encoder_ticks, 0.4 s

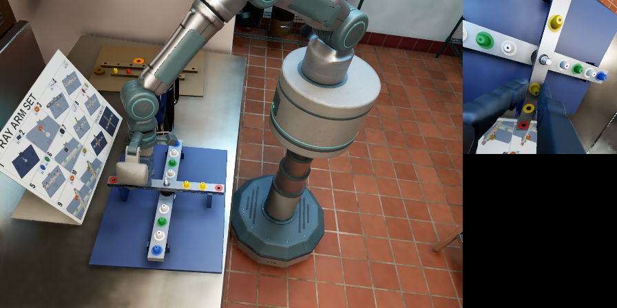R joints -43 55 78 16 41 25, 503 505 999, -3 21 -98, -12 97 22, 22. Torso joints 342. Base. Camera 266 1017 1777, 2 -65 -76, -98 -15 10
1556,2671,2938,2228,2511,2328,22,342,0,0,2048

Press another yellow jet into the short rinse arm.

1569,2636,2942,2220,2544,2327,22,342,0,0,2048
